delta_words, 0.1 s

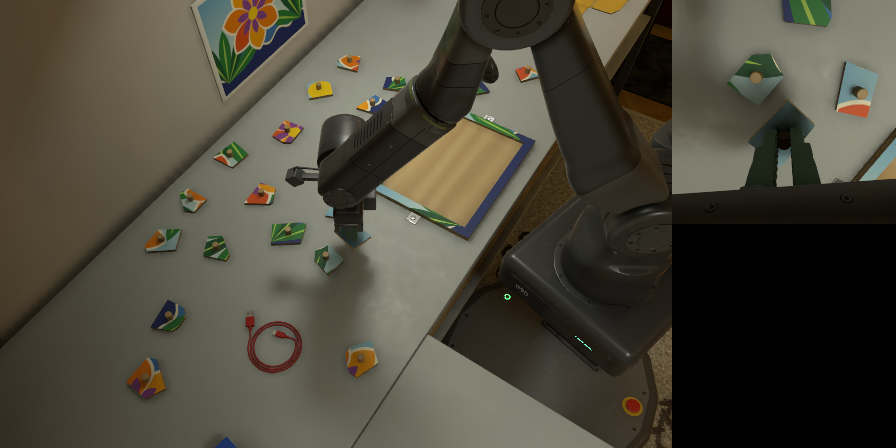R -37 867 562, 0 100 -1, 4 1 100, 11. Base. Camera 937, -6 83 55, 100 8 0

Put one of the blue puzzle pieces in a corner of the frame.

R right 21 up 1 away 35 cw 17 close 11 B500500500
